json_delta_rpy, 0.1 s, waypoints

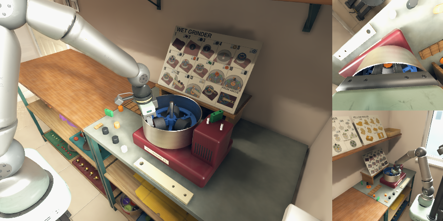R 476 -132 983, 10 -6 -99, 49 87 0, 26. Base. Camera 64 -556 1494, 62 50 -60, 63 -78 0

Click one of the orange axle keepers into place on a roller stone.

{"arm": {"position": {"x": -0.8, "y": 1.0, "z": -6.6}, "rotation": {"roll": -1.0, "pitch": -1.4, "yaw": 0.0}, "grip": 0.00}, "base": {"forward": 0.0, "left": 0.2, "turn_left": 0.0}}
